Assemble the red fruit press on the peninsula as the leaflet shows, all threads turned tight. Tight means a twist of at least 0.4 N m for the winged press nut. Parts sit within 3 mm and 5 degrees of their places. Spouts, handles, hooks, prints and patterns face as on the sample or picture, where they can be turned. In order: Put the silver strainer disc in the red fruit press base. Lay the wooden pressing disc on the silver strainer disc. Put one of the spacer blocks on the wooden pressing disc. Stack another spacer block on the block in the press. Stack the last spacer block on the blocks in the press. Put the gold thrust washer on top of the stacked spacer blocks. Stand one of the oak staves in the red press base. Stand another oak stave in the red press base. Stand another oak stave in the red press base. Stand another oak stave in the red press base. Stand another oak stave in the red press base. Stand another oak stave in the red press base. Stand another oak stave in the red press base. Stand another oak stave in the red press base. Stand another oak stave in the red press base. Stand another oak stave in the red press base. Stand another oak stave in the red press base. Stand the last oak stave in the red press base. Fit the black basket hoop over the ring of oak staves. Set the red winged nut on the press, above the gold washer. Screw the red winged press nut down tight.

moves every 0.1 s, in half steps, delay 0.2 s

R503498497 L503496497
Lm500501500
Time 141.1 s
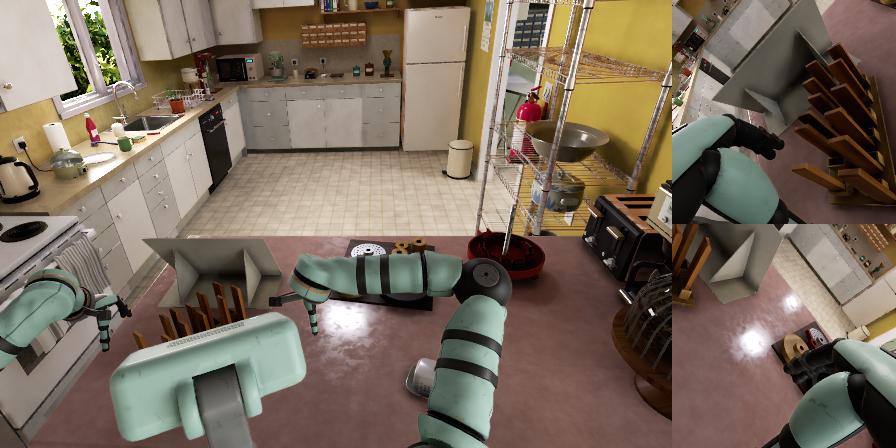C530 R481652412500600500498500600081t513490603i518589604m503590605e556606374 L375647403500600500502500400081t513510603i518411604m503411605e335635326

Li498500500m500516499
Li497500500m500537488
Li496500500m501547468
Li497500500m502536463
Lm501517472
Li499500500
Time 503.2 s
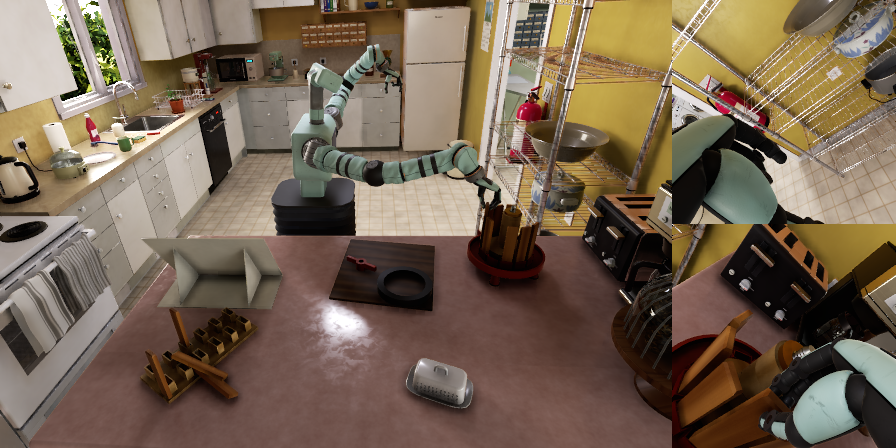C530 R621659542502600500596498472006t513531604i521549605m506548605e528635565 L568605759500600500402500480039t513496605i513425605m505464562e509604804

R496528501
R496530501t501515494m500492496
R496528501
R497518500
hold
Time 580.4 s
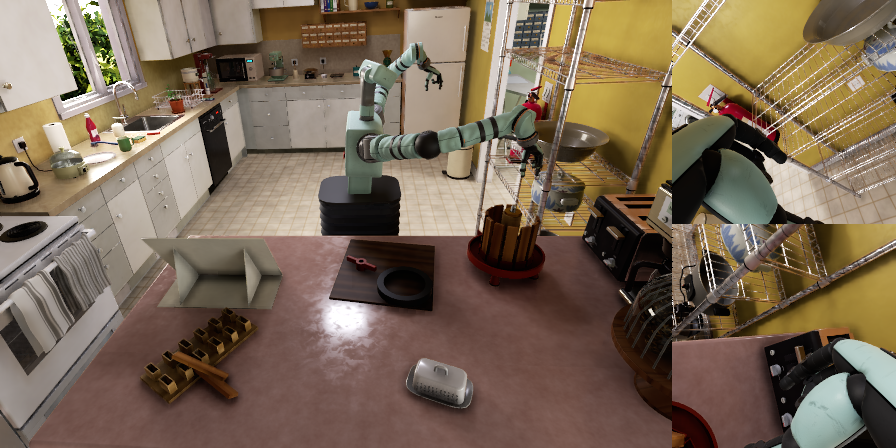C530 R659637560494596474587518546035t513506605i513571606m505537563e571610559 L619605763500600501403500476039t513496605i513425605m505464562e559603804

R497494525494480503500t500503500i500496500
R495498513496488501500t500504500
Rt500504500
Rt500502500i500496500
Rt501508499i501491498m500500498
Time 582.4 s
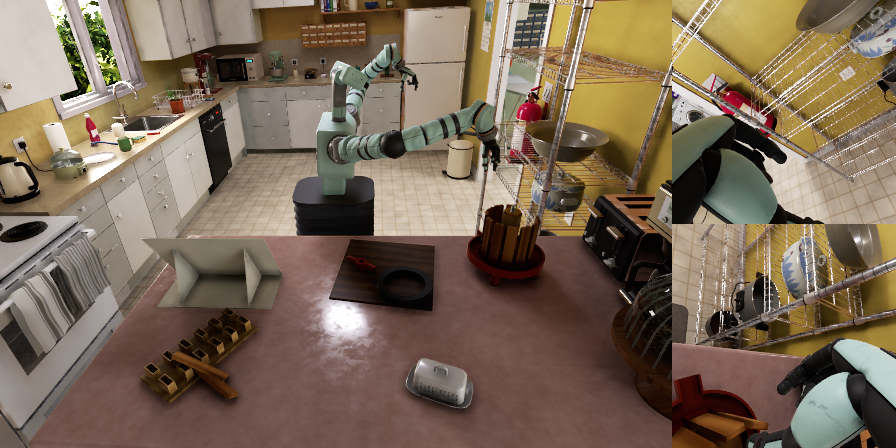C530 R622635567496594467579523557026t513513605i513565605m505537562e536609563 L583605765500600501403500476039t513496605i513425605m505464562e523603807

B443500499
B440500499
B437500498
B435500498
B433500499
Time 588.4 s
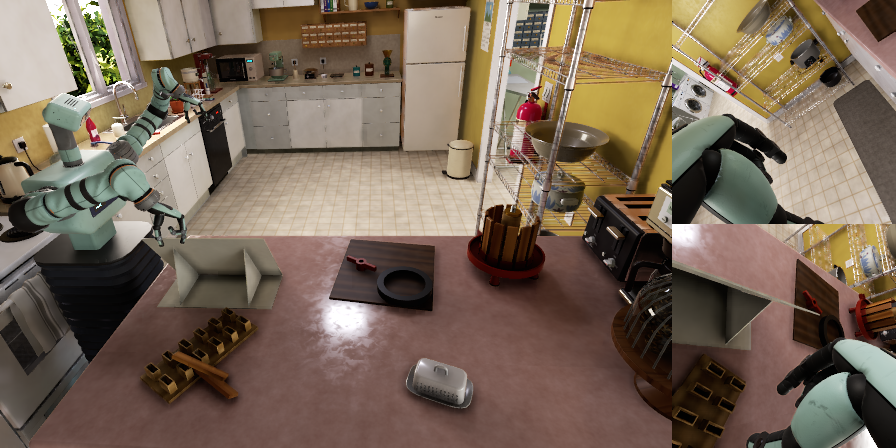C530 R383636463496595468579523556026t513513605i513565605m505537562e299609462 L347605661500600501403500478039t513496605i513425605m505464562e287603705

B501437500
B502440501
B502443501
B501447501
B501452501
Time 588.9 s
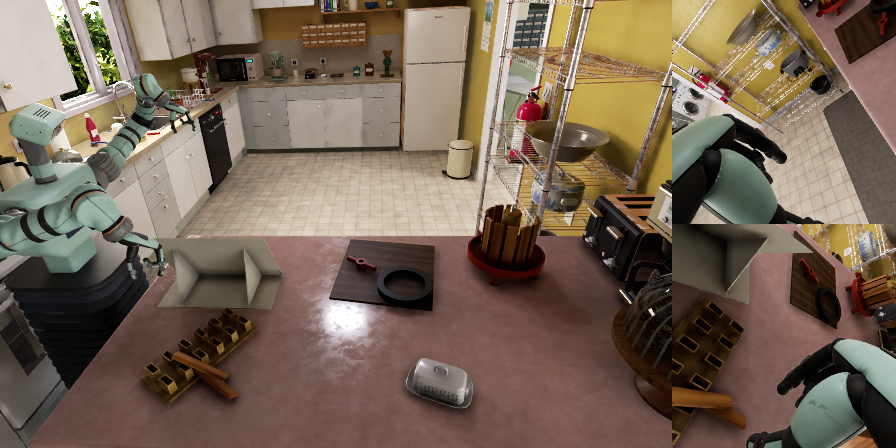C530 R382636429496595468579522557026t513513605i513565605m505537562e298609427 L345605626500600501403500478039t513496605i513425605m505464562e285603671

B501457500
B501462500
B500467500
B500473500
B501479500
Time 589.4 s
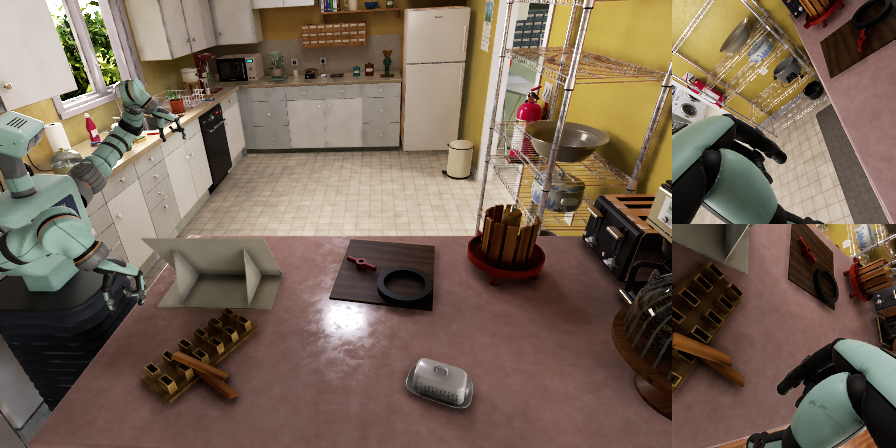C530 R381636406496595468579522557026t513513605i513565605m505537562e297609404 L344605603500600501403500477039t513496605i513425605m505464562e284603648

B501485501
B500492501
hold
hold
hold
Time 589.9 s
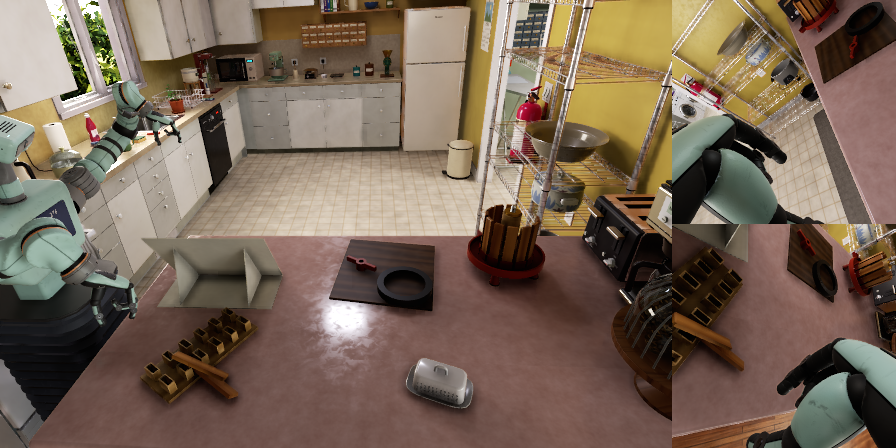C530 R381636399496595468579523557026t513513605i513565605m505537562e297609397 L344605596500600501403500477039t513496605i513425605m505464562e283603641

hold
hold
hold
hold
hold
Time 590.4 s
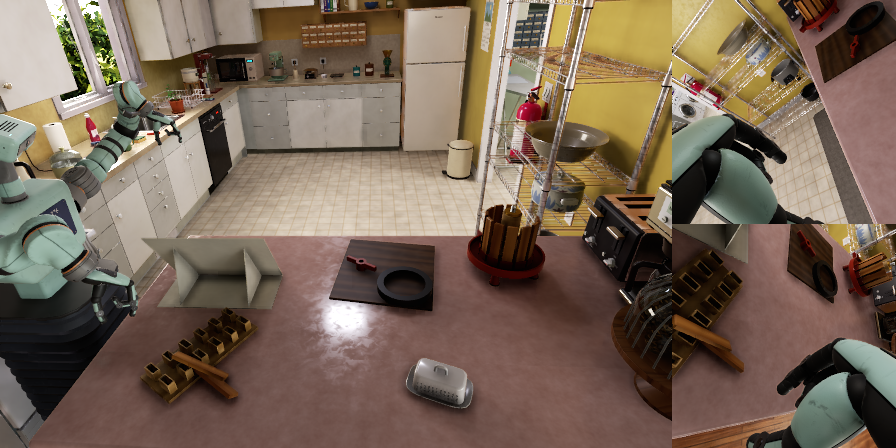C530 R381636400496595468579523557026t513513605i513565605m505537562e297609397 L344605597500600501403500477039t513496605i513425605m505464562e283603641

hold
R495514513497492500500
R495534524494482500500
R495552532490474501500
R495566541487470501500
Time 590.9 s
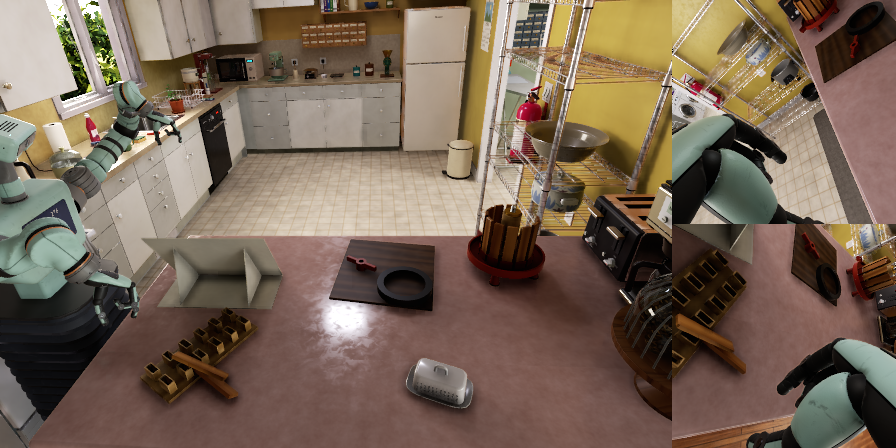C530 R381640402498594466575524561026t513513605i513565605m505537562e296611396 L344605598500600501403500477039t513496605i513425605m505464562e283603641

R493572545487466498500
R493572545487466498500
R493570545489466500500
R493570545487466498500
R493570545487466498500
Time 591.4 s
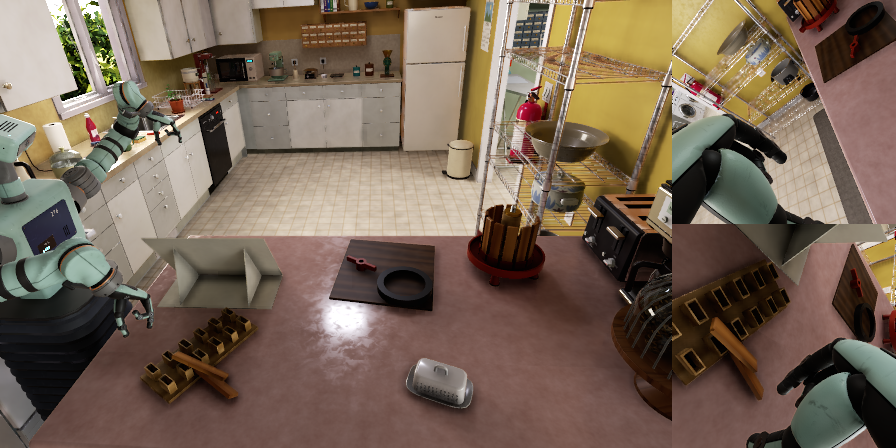C530 R380659414511589455553533578026t513513605i513565605m505537562e296618394 L344605597500600501403500477039t513496605i513425605m505464562e283603641

R493572545489466497500
R492570546489466497500e511524503
R490566548487466495500
R493562554489466494500
R493554556489468494500
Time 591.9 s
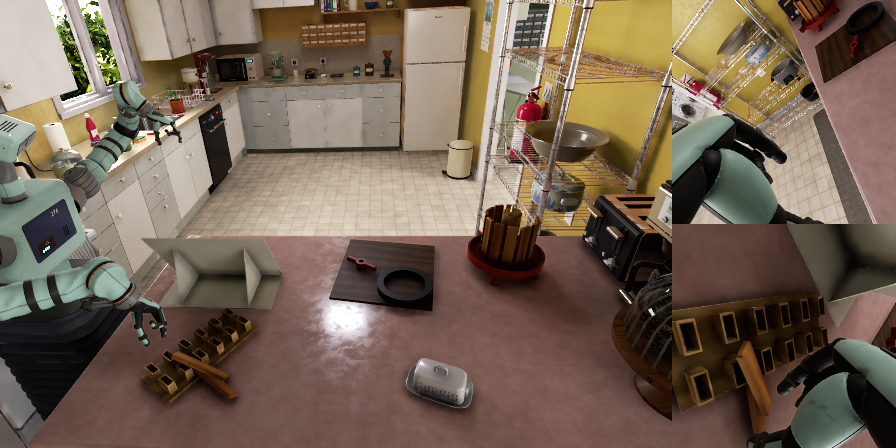C530 R379679426529582451527542587026t513513605i513565605m505537562e298626394 L344605597500600501403500477039t513496605i513425605m505464562e283603641

R493542551492474494500
R493530539494480497500
R495514521497488497500
hold
R496498498500500500500
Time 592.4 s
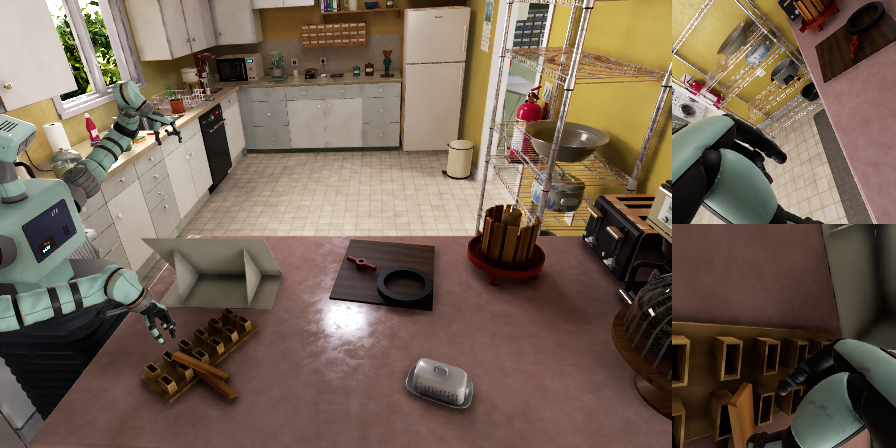C530 R379690438544577453510547587026t513513605i513565605m505537562e302632396 L344605598500600501403500477039t513496605i513425605m505464562e283603641

hold
R499500499i500501500
R503514500
R506530500499500501500
R506538497496500501500
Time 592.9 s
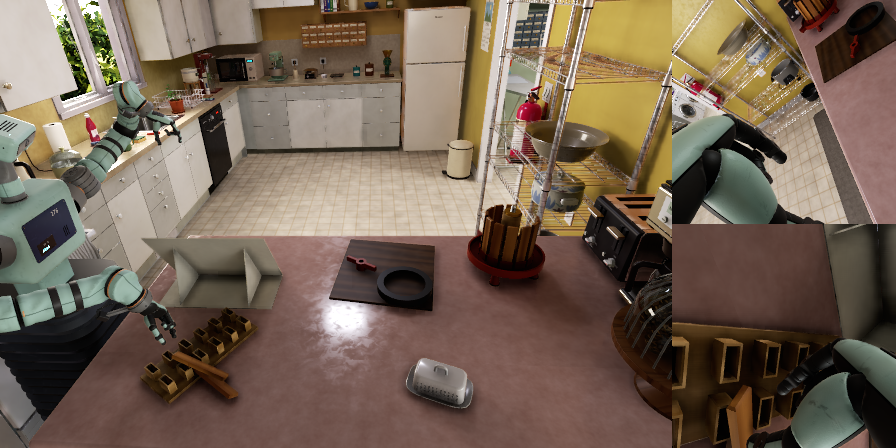C530 R379692438543577453510547588026t513513605i513566605m505537562e302633397 L344605597500600501403500477039t513496605i513425605m505464562e283603641

R507538496
R507530493
R504522490
R503518489
R505516487
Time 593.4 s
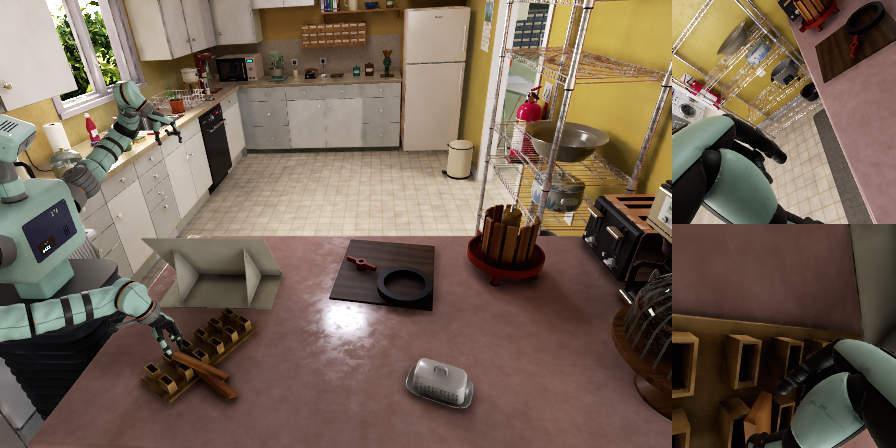C530 R381702437543576452509549587026t513512605i513566605m505537562e304638398 L344605597500600501403500477039t513496605i513425605m505464562e283603641

hold
R500500497
hold
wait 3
R499494501
R498492504
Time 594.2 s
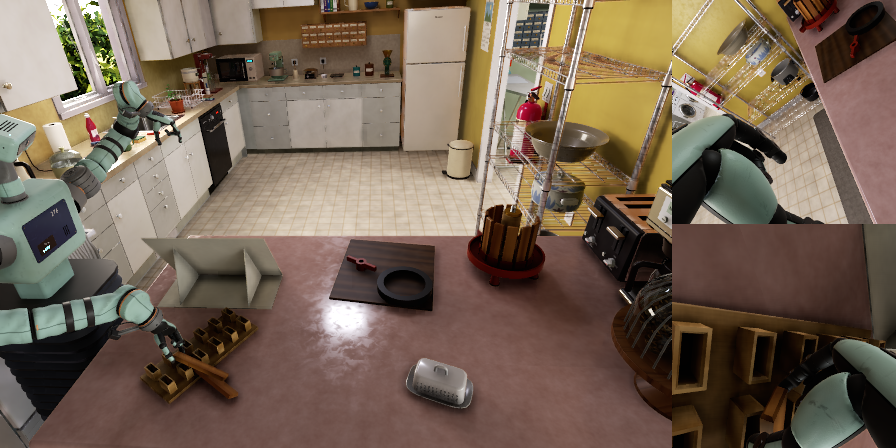C530 R382704435543576452509549587026t513512605i513566605m505537562e304639399 L344605598500600501403500477039t513496605i513425605m505464562e283603641

R497492503
hold
hold
R497500500
R497502500t500503500i500497500
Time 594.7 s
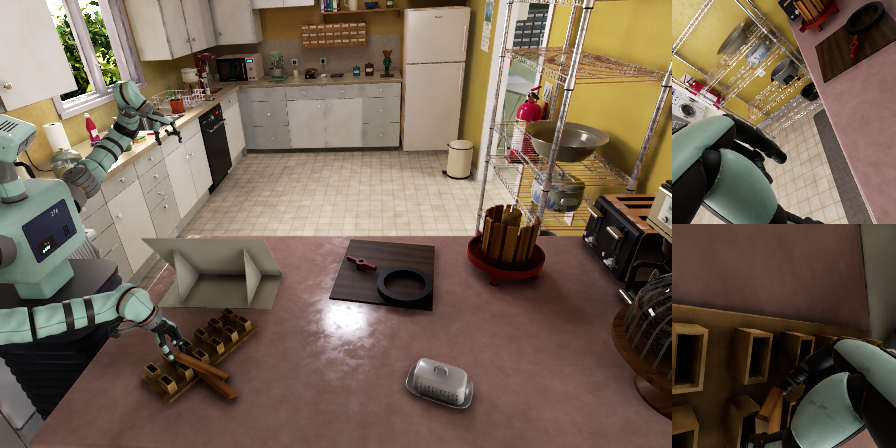C530 R382703436543576452509549587026t513512605i513566605m505537562e304639399 L344605598500600501403500477039t513496605i513425605m505464562e283603641

Rt500505500i500495500
Rt500505500
Rt500505500i500495500
Rt500505500i500495500
hold
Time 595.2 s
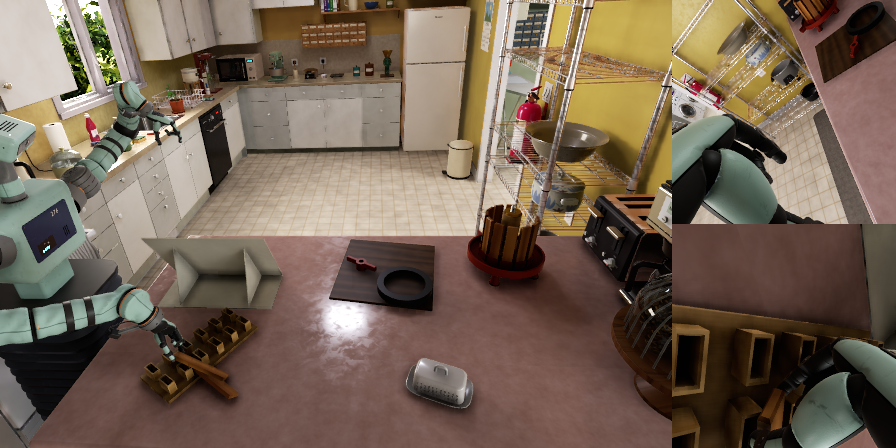C530 R382704436543576452509549587020t513517605i513562605m505537562e304639399 L344605597500600501403500477039t513496605i513425605m505464562e283603641

Rt500506499i500494499m500500499
Rt501513497i501487497m500500497
Rt501519494i502482494
Rm500500497
Rt502519494i503480494m500500497
hold
Rm500500497
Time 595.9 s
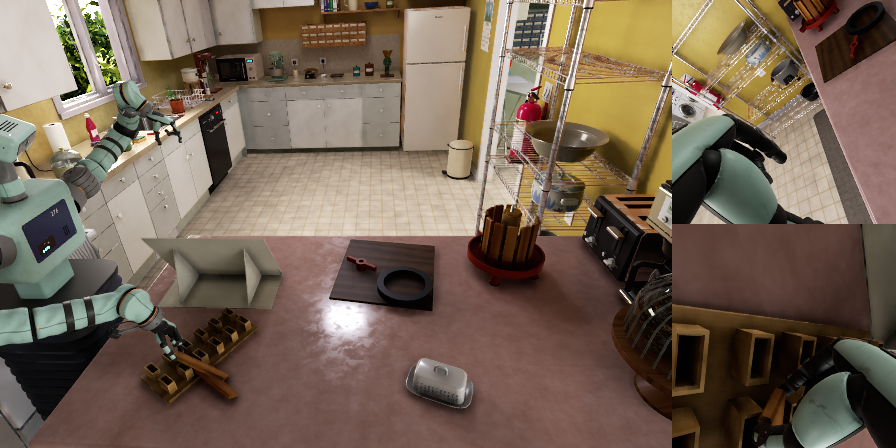C530 R382704436543576452509549587015t513520604i513558605m505537559e304639399 L344605597500600501403500477039t513496605i513425605m505464562e283603641

hold
R499494499501500501500
R501488499506500503500m500500498
R504482499511502503500
R509478497515504505500
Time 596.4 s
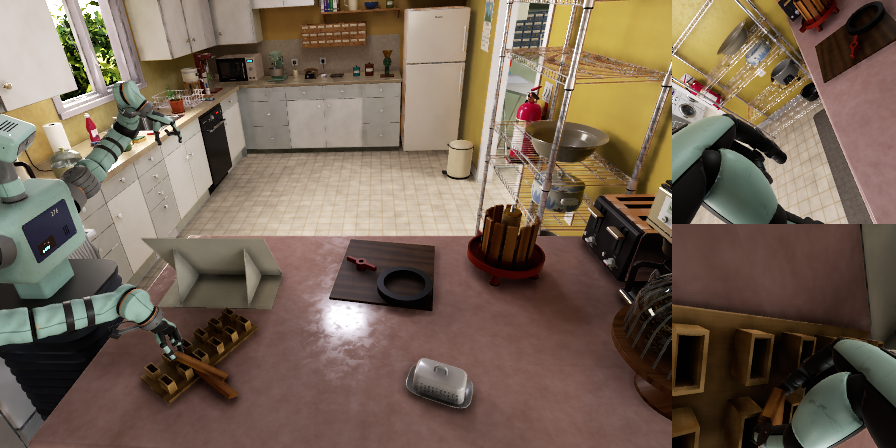C530 R382704436542577453509548587015t513520604i513559605m505537556e304639399 L344605598500600501403500477039t513496605i513425605m505464562e283603641

R514472500521510505500t501519495i502481494m500501498
R518468505524516505500
R521470510524524505500
R525474515520528503500t502518495i502482494
R525478515518530502500t502517495i502483495
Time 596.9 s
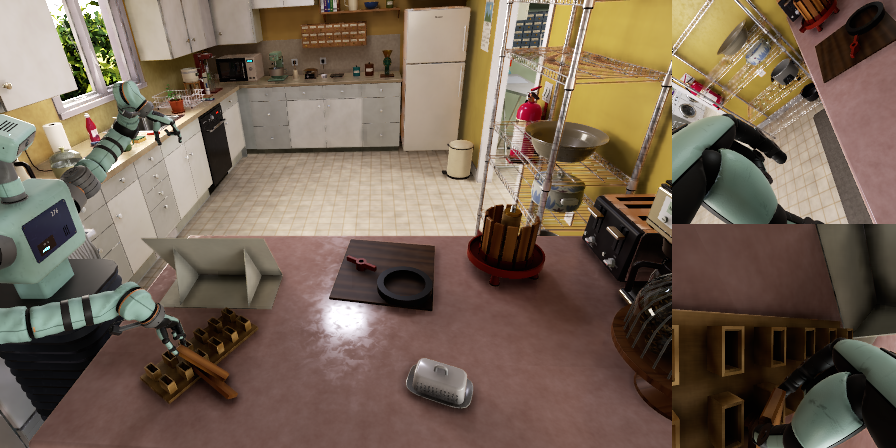C530 R386697436534587464516532593015t513520604i513558605m505538553e306638400 L344605597500600501403500477039t513496605i513425605m505464562e283603641

R522480515517532500500t502517496
R522480512516532502500t501516496i502484496
R525480509514532500500
R525482506516532499500e515490513
R525482503516534499500
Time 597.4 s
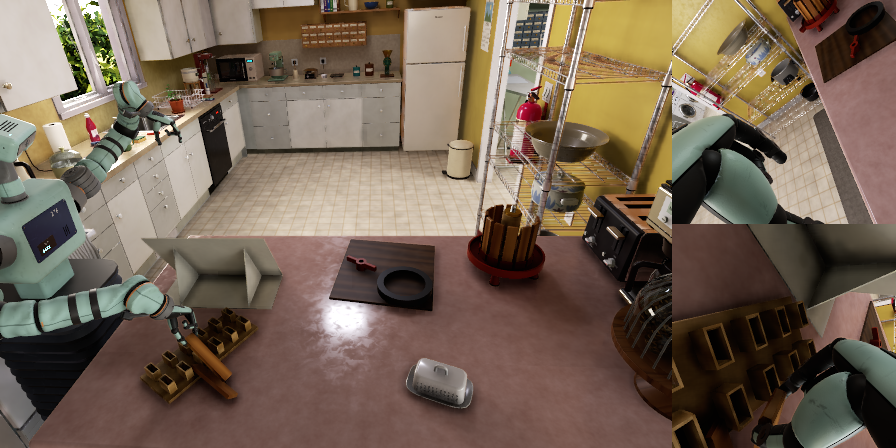C530 R393692441522593471543518588016t513520604i513558605m505538553e310637404 L344605598500600501403500477039t513496605i513425605m505464562e283603641

R524482502514534498500t501515496i502485496
R523482501513532499500t501514497i502486497
R524484499513532499500t500513497i502487497
R524484496511534497500
R523484495511534497500t500512497i502488497
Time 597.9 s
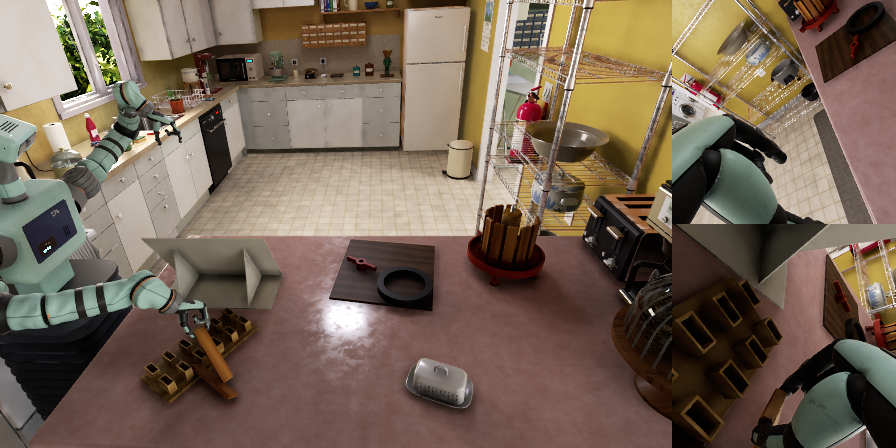C530 R400688442514597478569506572016t513520604i512559605m505538553e313635407 L344605597500600501403500477039t513496605i513425605m505464562e283603641

R523484495513534499500t501511498i502489497
R523486495513534502500
R521486493513532505500
R521484491514532503500t501514497i501487497
R521482491515532505500t501516496i501485496
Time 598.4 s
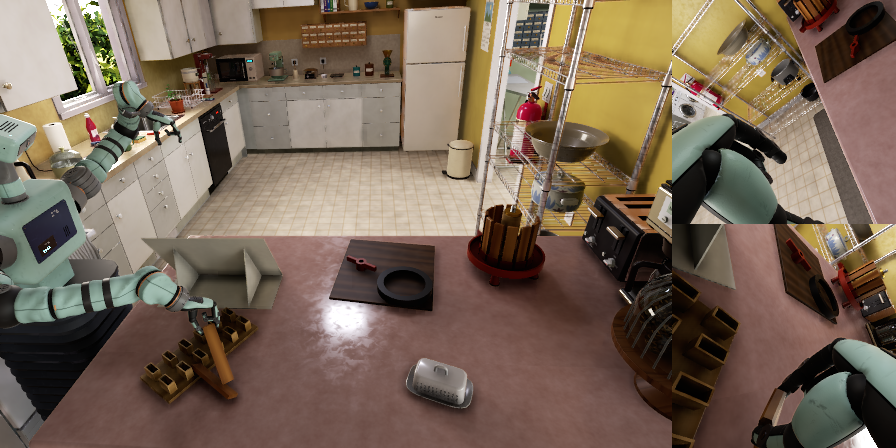C530 R407685441507599487589500546016t512519605i513558605m505538553e316633411 L344605598500600501403500477039t513496605i513425605m505464562e283603641

R519482488518530505500t502517496i502485496
R516484488520528503500t501516496
R513484485520530503500t501515496i502486496
R512480483521530502500
R510476482521528499500t501514496
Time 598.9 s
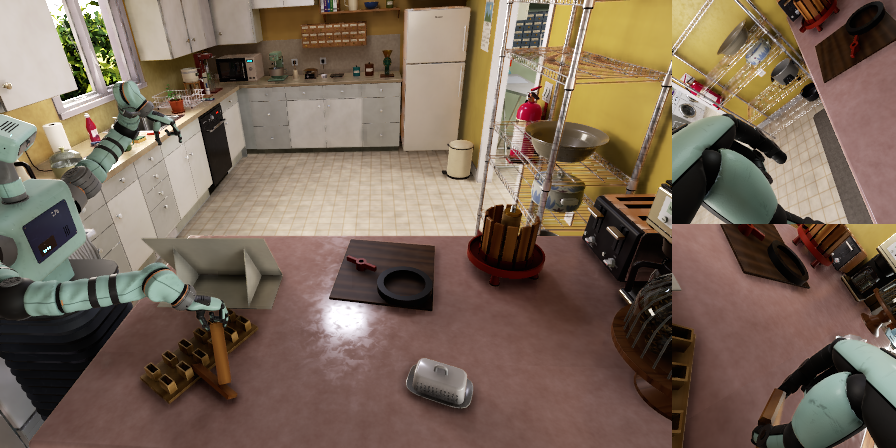C530 R413682438500600503598500518016t512520605i513558605m505538553e319633415 L344605598500600501403500477039t513496605i513425605m505464562e283603641

R507474482521528499500t501514497
R506470483518530499500i502487497
R507466487516532499500t501515496i502486496e501478504
R509460495511532497500
R510458502507532499500
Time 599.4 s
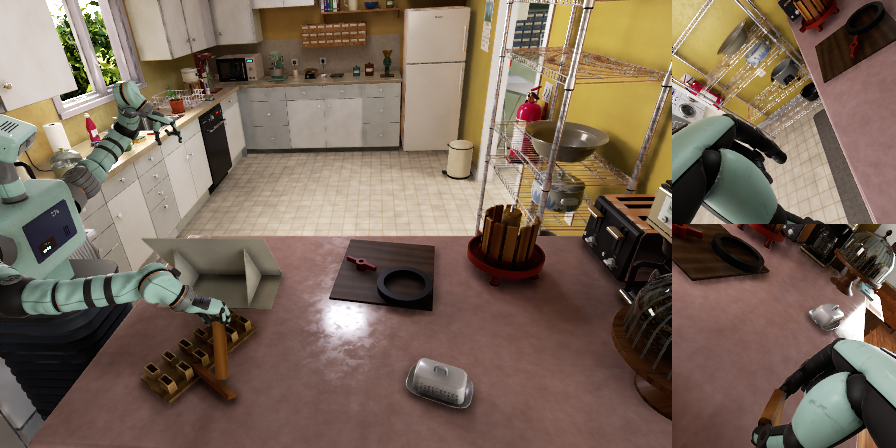C530 R417675434503597522599499490016t512519605i512558605m505538553e319629415 L344605597500600501403500477039t513496605i513425605m505464562e283603641

R508462506504530499500
R506468506501524499500
R501482504t501516496i503485496
Ri503484496
hold
